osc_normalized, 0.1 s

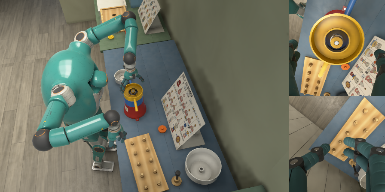R 331 -417 322, -1 1 -100, 50 87 0, 24, tips 0 -21 145, 12 20 146, -12 20 146. L 347 30 260, -1 0 -100, 80 60 -1, 126, tips 0 79 144, 12 -77 145, -12 -77 145. Base. Camera 566 -1019 1470, -9 62 -78, 100 9 -4

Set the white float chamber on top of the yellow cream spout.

[0.000, 0.000, 0.000, 0.000, 0.000, 0.000, 0.62, 0.000, 0.000, 0.000, 0.000, 0.000, 0.000, 0.000, 0.000, 0.000, 0.001, 0.000, 0.002, 0.000, 0.000, 0.000, -1.00, 0.000, 0.000, 0.000, 0.000, 0.000, 0.000, 0.000, 0.000, 0.000, 0.000, -0.018, 0.015]
